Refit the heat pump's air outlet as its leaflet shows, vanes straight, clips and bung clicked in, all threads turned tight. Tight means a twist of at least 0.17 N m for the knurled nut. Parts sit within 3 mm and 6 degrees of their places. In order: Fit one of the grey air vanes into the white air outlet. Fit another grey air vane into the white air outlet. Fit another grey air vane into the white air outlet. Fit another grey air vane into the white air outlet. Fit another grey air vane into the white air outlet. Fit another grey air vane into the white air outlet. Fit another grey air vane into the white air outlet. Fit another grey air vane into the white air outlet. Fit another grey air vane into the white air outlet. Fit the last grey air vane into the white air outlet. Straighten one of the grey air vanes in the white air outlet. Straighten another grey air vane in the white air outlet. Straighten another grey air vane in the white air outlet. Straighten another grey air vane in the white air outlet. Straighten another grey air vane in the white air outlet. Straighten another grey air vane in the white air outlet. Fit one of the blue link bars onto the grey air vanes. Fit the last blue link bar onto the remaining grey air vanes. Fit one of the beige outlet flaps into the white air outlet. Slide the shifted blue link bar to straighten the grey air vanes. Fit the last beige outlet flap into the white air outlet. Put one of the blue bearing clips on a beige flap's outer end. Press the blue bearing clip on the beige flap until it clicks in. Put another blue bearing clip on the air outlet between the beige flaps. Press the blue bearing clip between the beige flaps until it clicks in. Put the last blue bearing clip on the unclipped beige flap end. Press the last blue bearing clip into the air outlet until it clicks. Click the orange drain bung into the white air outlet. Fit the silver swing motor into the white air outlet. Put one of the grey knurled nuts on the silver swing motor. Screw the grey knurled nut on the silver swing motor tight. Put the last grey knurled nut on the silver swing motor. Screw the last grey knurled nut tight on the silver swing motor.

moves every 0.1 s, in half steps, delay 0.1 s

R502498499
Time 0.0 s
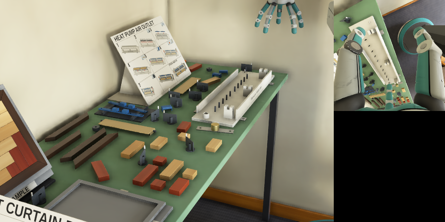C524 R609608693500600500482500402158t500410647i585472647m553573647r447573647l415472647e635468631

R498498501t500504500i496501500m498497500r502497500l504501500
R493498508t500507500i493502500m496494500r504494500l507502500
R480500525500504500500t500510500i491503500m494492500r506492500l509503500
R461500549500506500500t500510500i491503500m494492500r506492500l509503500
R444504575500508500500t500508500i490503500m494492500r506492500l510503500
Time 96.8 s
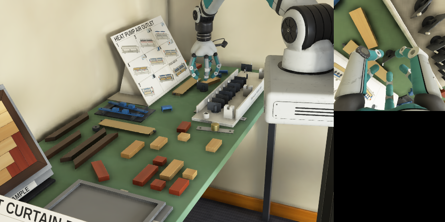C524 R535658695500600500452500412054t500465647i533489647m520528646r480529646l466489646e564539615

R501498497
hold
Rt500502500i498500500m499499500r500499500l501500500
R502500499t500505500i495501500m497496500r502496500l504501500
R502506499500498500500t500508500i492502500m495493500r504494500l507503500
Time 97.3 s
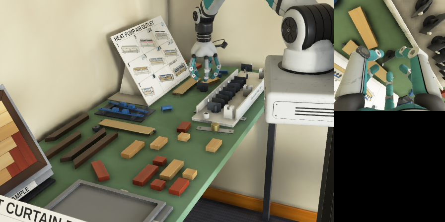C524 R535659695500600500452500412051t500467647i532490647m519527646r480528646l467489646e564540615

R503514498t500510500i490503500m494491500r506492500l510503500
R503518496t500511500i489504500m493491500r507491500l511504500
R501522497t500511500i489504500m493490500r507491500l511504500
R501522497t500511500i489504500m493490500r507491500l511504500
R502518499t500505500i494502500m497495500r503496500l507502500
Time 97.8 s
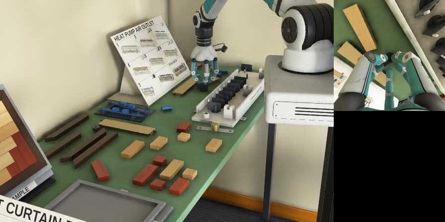C524 R535664695500600500453500412019t500483647i517494647m510514647r489516647l482494647e564543616

R502512499t500504500i495502500m497496500r503495500l505501500
Rt500502499i497501498m498497498r501498499l502501499
Rt500505497i493503495m495493495r504494496l506502496
Rt500501500i499501499m499498499r502498500l502501500
Ri500501501r501498501l502501501
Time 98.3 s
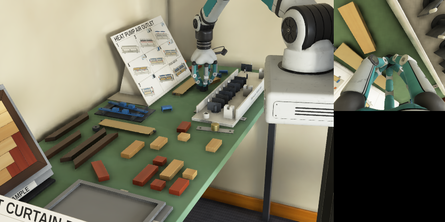C524 R535666695500600500453500412009t500488645i512495645m507511646r492511646l487495645e564545617

Rr501498501
Rm500498500l502502500
Ri499502500
Rm500497499r501497499
Ri498502499
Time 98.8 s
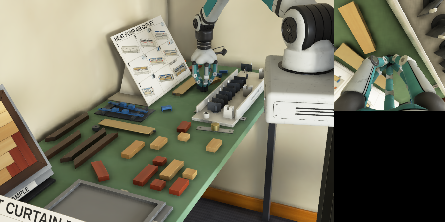C524 R535666695500600500453500412010t500487647i513495647m508511647r493511648l488495647e564545617

hold
Rm499497499l501503499
R502488499m499497498r501497498
R506476503i498503498m499496498l501503498
R522452522
R541436544500498500500r501496498
R567444561
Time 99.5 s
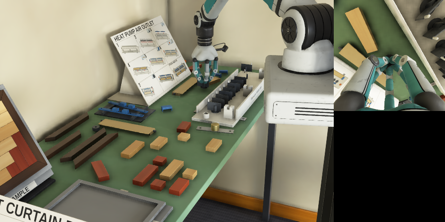C524 R538659699500600500453500412010t500487647i512495647m508511647r493511647l488495647e567542617

R589466569500498500500r501496498
R609486558500498500500m499496498l502504499
R619494541500496500500i498504499
R621496515
R613496496502498499500
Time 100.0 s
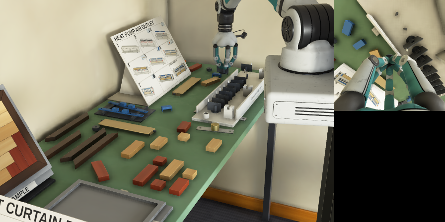C524 R565653714500600500455500410010t500487647i512496647m507511647r492511647l488495647e581547622

R583502488m499495498
R549506489i498504498r501495497
R521512493
R507512496
R501508497r502495498l502505498
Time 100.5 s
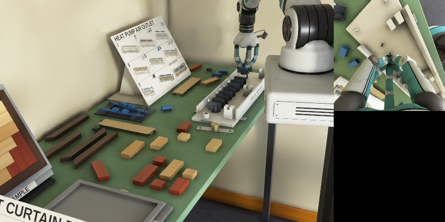C524 R581655712500600500456500410010t500487647i512496647m507511647r492511647l488495647e587545622

Rm499495497
R499498498
hold
Ri497504498r502495497
hold
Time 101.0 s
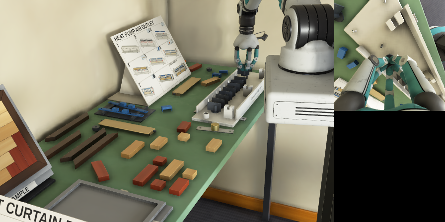C524 R580656712500600500456500410010t500488647i512496647m507511647r493511647l488496647e587545622

R501500497i497505498
R501502497498498501500
R502504499m499494498
R503504498r502494497
R503506496
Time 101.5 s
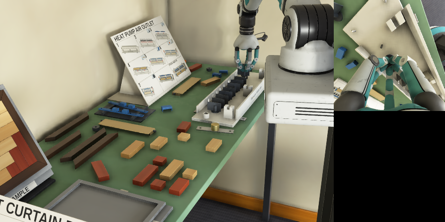C524 R581657712500600499457499410010t500488647i512496647m508511647r493511647l488496647e587546622

R501506497
R499508498m499494497l502505498
R499508498
R499508498
R502506499
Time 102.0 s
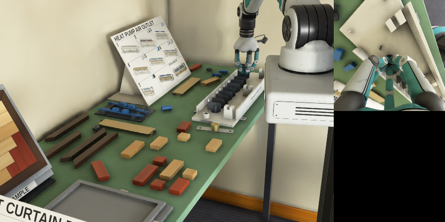C524 R581659712500600499457499410010t500488647i512496647m507510647r493511647l488496647e587548623

R502508499
R501508497
R501508497
R501508497r502493497
R501508497l502506498
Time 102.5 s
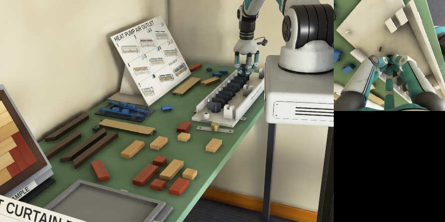C524 R581662712500600499457499410010t500488647i512496647m507510647r493511647l488496647e587550623

R499508498
Ri497506498m499493497
R502502499
hold
Rl502505499
Ri497505497
Rt500496500i501504497m501496497r499496497l498504499
R501500497t500493500i505503497m503500497r497500497l494503499
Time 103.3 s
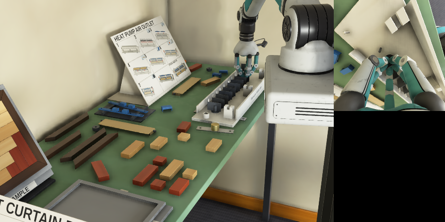C524 R581663712500600499457499410010t500488647i512496647m508511647r493511647l488496647e587551623

R501498497t500490500i510501498m506504497r494504497l489501499
Rt500489500i515499499m509508498r491508498l484499499
Rt500489500i518497500m511512498r489511499l481497499
Rt500490500i516495501m509512501r490512501l484495500
R499490498t500494500i507495503m504508503r496508503l494495502
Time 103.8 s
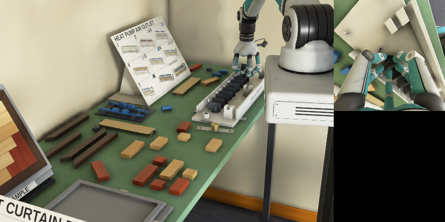C524 R581663712500600499457499410033t500474647i525496644m516518643r485518644l474496645e587550623

R499482498i500496502l500496502
R499462498500502500500m499501502
R498438497500508500500
R492430493502524499500r501500500l501500500
R484442488502546499500l501500500
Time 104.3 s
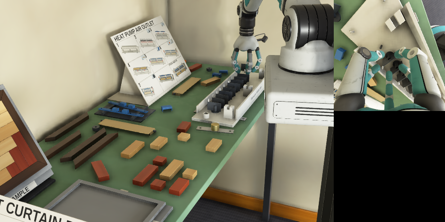C524 R580656712500600499454499411048t500468647i531490646m519526647r480526646l469490647e587545622

R477464483504568500500
R470482480506584499500
R467494477506592499500
R465498478507592501500
R468498479507592501500
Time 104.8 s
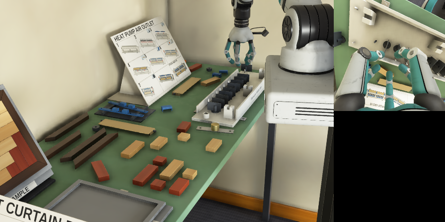C524 R573647707502600504407503464048t500468647i531490646m519526647r481526646l469490646e582533616

R468498479508592502500
R468498479509592504500
R468498479509592504500
R469498478510592506500
R468498479511592508500
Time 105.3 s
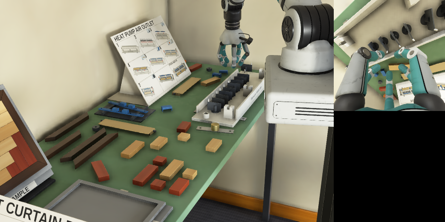C524 R564647702505599509412500547048t500468647i531490646m519526647r481526646l469490646e577528612

R468498479509590508500
R468498479509588508500
R469496478512588509500
R469498478512588509500
R470498480513586511500
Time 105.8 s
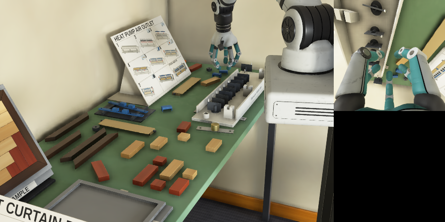C524 R555647697507599515476487596048t500468647i531490646m519526647r481526646l469490646e572524609

R471498482511580512500
R474498482510572510500
R483498487507552508500
R491498492505528504500
R498498497502512503500
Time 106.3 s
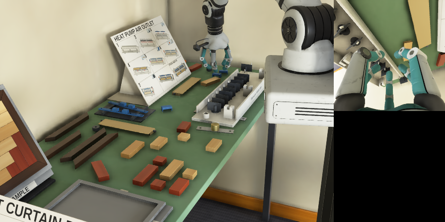C524 R549647693509598518537480591048t500468647i531490646m519526647r481526646l469490646e569522606

R501496497501504502500
hold
hold
hold
B498497500
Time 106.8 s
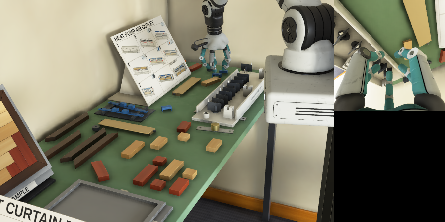C524 R549647693509598518540479589048t500468647i531490646m519526647r481526646l469490646e569522606

B495489500
B491480500
R504500503 B487472500
B484465500
B482460500
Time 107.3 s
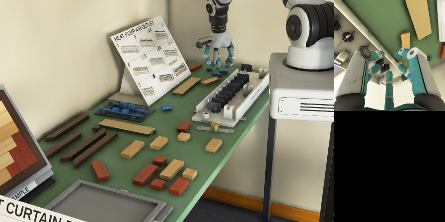C524 R556647703509598519540479589048t500468647i531490646m519526647r481526646l469490646e576522617

B480456500
B479454500
B479453500
B479455500
B481459500
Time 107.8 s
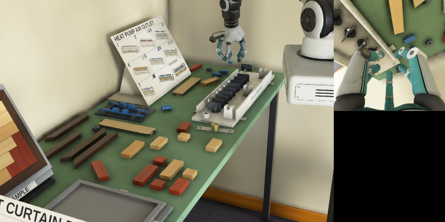C524 R571647726509598518540480589048t500468647i531490646m519526647r481526646l469490646e592522639

B483464500
B487471500
B490478500
B494487500
hold
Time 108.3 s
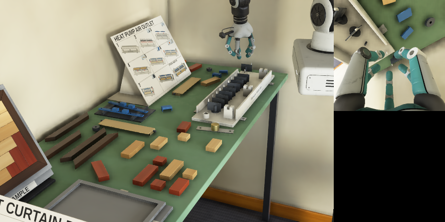C524 R580647738509598518540480589048t500468647i531490646m519526647r481526646l469490646e600522650

hold
hold
hold
hold
hold
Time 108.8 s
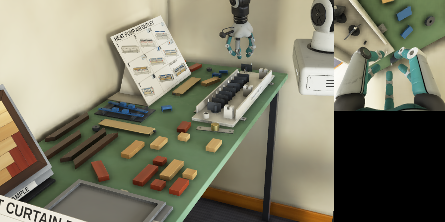C524 R580647738509598518540479589048t500468647i531490646m519526647r481526646l469490646e601522651

hold
R505498504
R509500516
R521510537
R529522552
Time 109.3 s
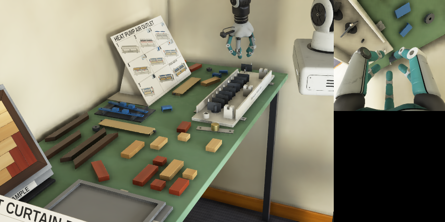C524 R582648743509598519540479589048t500468647i531490646m519526647r481526646l469490646e602525654

R529538552
R521548541
R512538521502502499500
R506522506
hold
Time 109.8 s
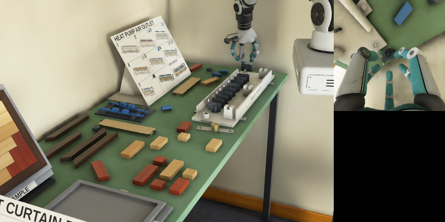C524 R587658752510598518541479589048t500468647i531490646m519526647r481526646l469490646e603537661

hold
hold
R500504500501502502500t500504500i498501501m498497500r502497500l503501500
R498508501501504502500t500507500i495502501m496495500r504495500l506502500
R501514502500504500500t500510500i492503500m494492500r506492500l509503500
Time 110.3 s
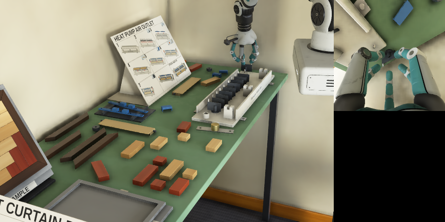C524 R587660752509598519543479588042t500472647i529491647m518524647r483524647l472491647e603538661

R501520502t500511500i489503500m493491500r506491500l511503500
R503524501500502500500t500511500i489504500m493490500r507490500l512503500
R504522503t500505500i488504500r506491500l511503500
R504516503t500505500i494502500m496495500r503495500l505502500
R503510501t500502500i497501499m498498499r502498499l502501499
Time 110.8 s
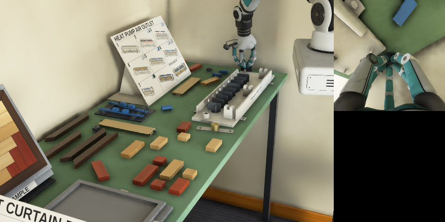C524 R587665753510598518544479587016t500484647i516495648m510513647r491513647l485495647e603542663

R502506499t500504498i496502497m496495497r503496497l504502497
Rt500506496i491503494m494491494r506492494l509503494
Rt500509494i487505491m492488491r508488491l513505491
hold
Rt500501500i497502499m498497498r502497498l503502499
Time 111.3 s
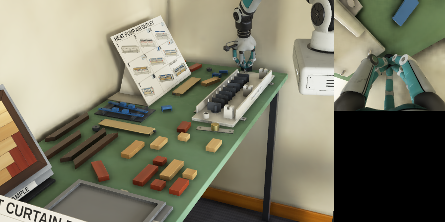C524 R587666754510598518544479587007t500489644i510495644m507509645r493510645l490495644e603543663

Rt500499501i500501500m500499500r500499500l500501500
hold
Rm499498499r501498499
R501496497
R501490497
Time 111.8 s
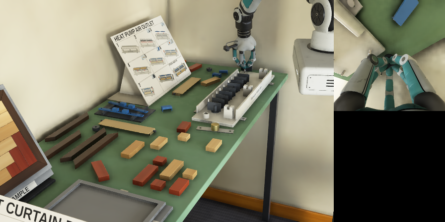C524 R587666754510598518544479587010t500488645i512495645m507511646r493511646l489495645e603543663

R503478496500496500500
R502458492497482499500
R499440487494466497500
R500442479490446494500
R500458472484428493500
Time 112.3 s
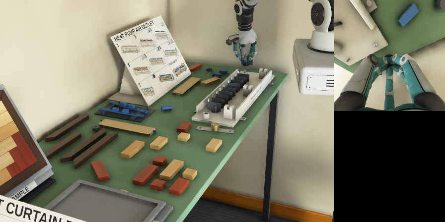C524 R587657752508598517527481595010t500488645i512495645m507511646r493511645l489495645e604537661

R501478469483416494500
R499490470484412495500
R498498469485410497500
R497498467486410499500
R498498469487410501500
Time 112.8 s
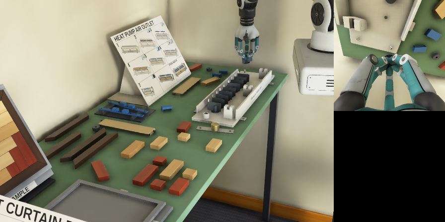C524 R587653744503600507450496587010t500488645i512495645m507511646r493511645l489495645e605532659

R500498468488410502500
R500498468489410504500
R500498468490410506500
R499498466491410508500
R500496468492408509500
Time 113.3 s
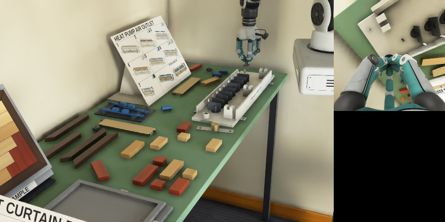C524 R586653734498600496401498513010t500488645i512495645m507511646r493511645l489495645e607529657

R498496469492408511500
R500498468492410514500
R500500468493412516500
R498498469495412516500
R499498470497418515500
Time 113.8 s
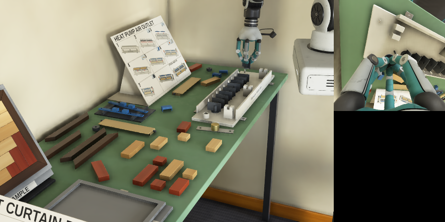C524 R586653726493599486425485435010t500488645i512495645m507511646r493511645l489495645e608527657

R500498475497430515500
R499504482498452513500
R500510488499472507500
R501512493
R501510497
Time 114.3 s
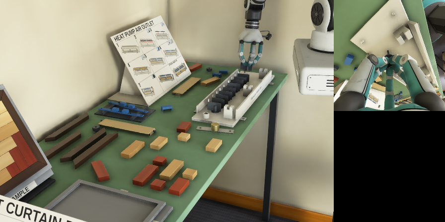C524 R585655722491598481457479412010t500488645i512495645m507511646r493511645l489495645e608528657

R501506497500500500500
hold
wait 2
R500498500502500499500
R501500497506500499500
R503502496510500497500
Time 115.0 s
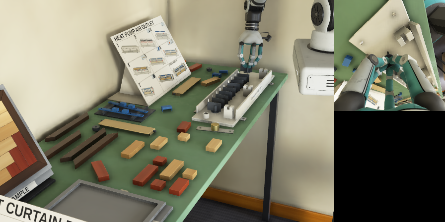C524 R585656722491598481457479412010t500488645i512495645m507511646r493511645l489495645e608529658

R503504496510500497500
R501504497507500496500
R501506497
R501506497
R502508499
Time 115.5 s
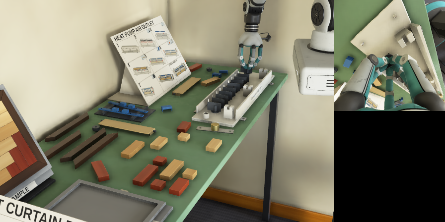C524 R585658722494599488457486411010t500488645i512495645m507511646r493511645l489495645e607527656

R502508499
R501508497
R501508497
R501508497
R502508499
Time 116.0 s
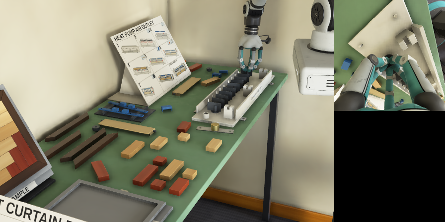C524 R585660721494599487457486411010t500488645i512495645m507511646r493511645l489495645e607528657

R502508499
R501508497
R501508497
R502506499
R502502499
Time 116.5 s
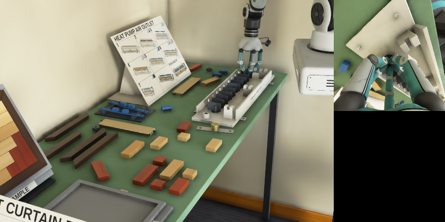C524 R585663721494599488457486411010t500488645i512495645m507511646r492511646l488495645e606530658

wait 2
Rt500499500i501501500m500499499r500499499l500501500
R502498499t500491501i508498501m505505500r495505500l492498501
Rt500483501i516496502m510512501r491512501l484496502
R501496497t500482501i517495501m511513501r489513501l482495501
R500488496l487496501
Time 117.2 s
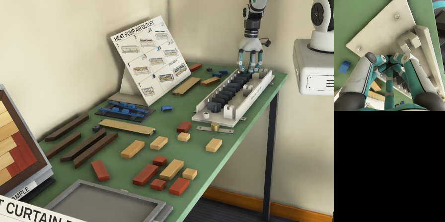C524 R586663722494599488457486411023t500479646i518494646m511515646r489516645l482494646e607530658

R502478495t500495500i513496501m504506500
R502460492i513497502
R498444488i511498502
R486448467503498501500i502500501
R471466441503496498500i498501500
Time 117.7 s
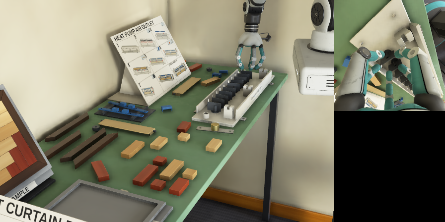C524 R585656721494599488457486411048t500468646i533489646m519526646r481525646l470490647e607525655

R457484412505494497500
R448494392505494497500i497501500
R445496382508494498500
R443498378508494498500
R441498379505494497500
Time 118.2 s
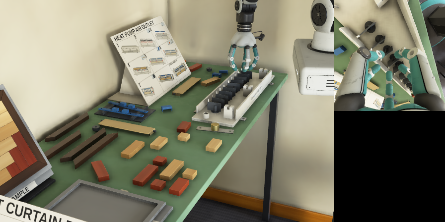C524 R572651694497600494461493408048t500468646i530490646m519526646r481525646l469490647e599508637

R442498381505494497500
R448498387505494497500
R455500399505494497500
R466506427
R480512456500498500500
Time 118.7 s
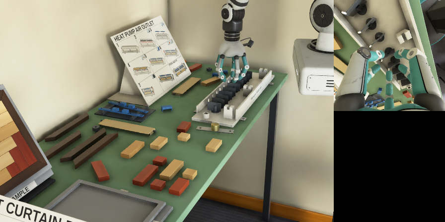C524 R559651667500600500466500406048t500468646i530490646m519526646r481525646l469490647e592502625

R492516482
R499514494500500500500
R502508499
hold
hold
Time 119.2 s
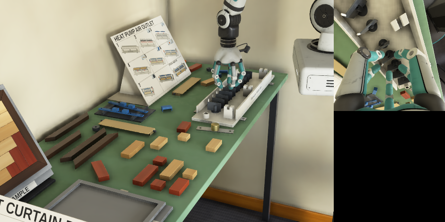C524 R556655661500600500467500406048t500468646i530490646m519526646r481525646l469490647e588503624

hold
hold
hold
R503498501
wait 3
R502502499t500503500i497501500m499498500r502498500l503501500
R500508500t500507500i494502500m497495500r504495500l507502500
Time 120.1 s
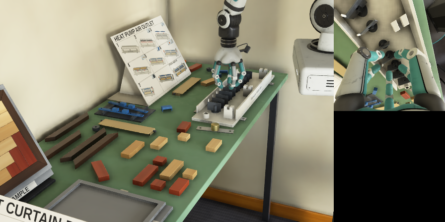C524 R556655661500600500467500406048t500468646i530490646m519526646r481525646l469490647e588503624

R500514500t500510500i491503500m495492500r506492500l509503500
R502520499t500511500i489503500m493491500r507491500l511503500
R502522499t500511500i489504500m493491500r507491500l511504500
R502522499t500508500i490503500m493491500r507491500l510503500
R502518499t500503498i495502497m497496497r503495497l506502497
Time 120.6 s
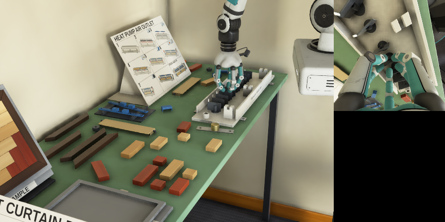C524 R556660661500600500467500406021t500483647i517495647m511516647r489515647l482494647e586507627

R502514499t500501500i498500500m499499500r501499500l502501500
Rt500501500i499500500m500499500r500499500l501501500
Rt500504499i495502498m497495498r504495498l505502498
Rt500508496i489504494m493490494r507489494l511504494
Rt500509495i486505491m491487491r509487491l514505491
